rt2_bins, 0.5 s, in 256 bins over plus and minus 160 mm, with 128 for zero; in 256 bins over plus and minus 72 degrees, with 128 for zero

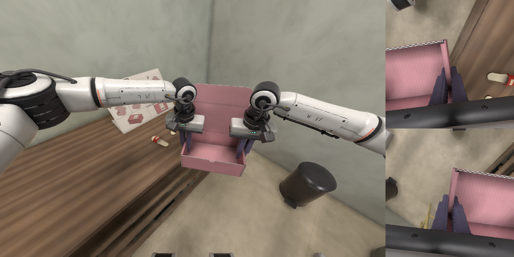R 452 -188 783, 0 -1 -100, 19 98 -1, 8. L 495 27 776, 1 0 -100, 19 98 0, 8. Base. Head 0 43. Camera 153 0 1206, 73 0 -68, 0 -100 0

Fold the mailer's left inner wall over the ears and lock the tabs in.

0 128 128 128 128 128 128 241 128 128 128 128 128 128 241 128 128 99 128 128
